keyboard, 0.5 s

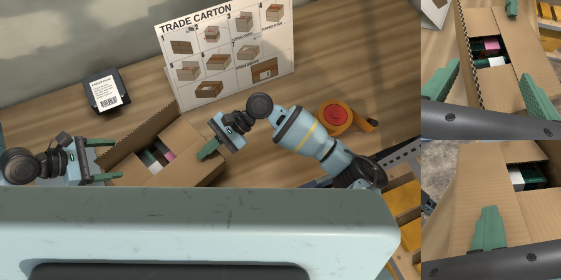R -30 839 264, -74 44 -51, -63 -20 75, 0. L -254 774 232, 77 58 25, 31 -1 -95, 80. Base. Camera 967, -1 94 34, 100 1 0

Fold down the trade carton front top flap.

L> d32 f26 s37 e1
